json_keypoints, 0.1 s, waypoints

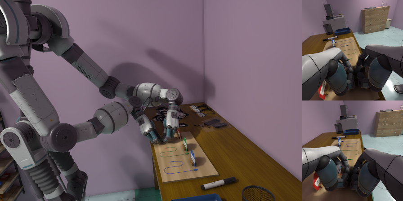R 571 57 8, 58 1 -81, -4 -100 -4, 0, tips 21 49 131, 27 68 137, 9 56 78. L 592 58 8, -38 -9 -92, -27 96 1, 0, tips 21 -50 132, 28 -65 136, 9 -56 79. Base. Camera 622 -949 535, -8 96 -28, 99 6 -8
{"right": {"points": [501.3, 55.6, 105.8, 571.4, 66.6, 8.5, 570.6, 46.6, 7.8], "thumb": [20.8, 49.2, 131.2], "index": [27.3, 68.5, 136.6], "middle": [8.7, 56.4, 78.5]}, "left": {"points": [637.5, 69.2, 118.2, 589.7, 67.7, 7.7, 595.1, 48.4, 7.5], "thumb": [20.6, -49.8, 132.3], "index": [27.7, -65.3, 136.4], "middle": [8.8, -56.0, 78.6]}, "base": [0.0, 0.0, 0.000]}

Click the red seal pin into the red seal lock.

{"right": {"points": [508.1, 54.7, 105.4, 577.9, 65.9, 7.9, 577.3, 45.9, 7.2], "thumb": [28.1, 69.3, 119.9], "index": [31.3, 47.5, 121.8], "middle": [8.7, 56.4, 78.4]}, "left": {"points": [649.6, 71.5, 117.9, 603.5, 70.0, 6.7, 608.9, 50.7, 6.5], "thumb": [27.5, -70.1, 120.2], "index": [32.6, -43.9, 120.2], "middle": [8.8, -55.3, 78.5]}, "base": [0.0, -0.2, 0.000]}
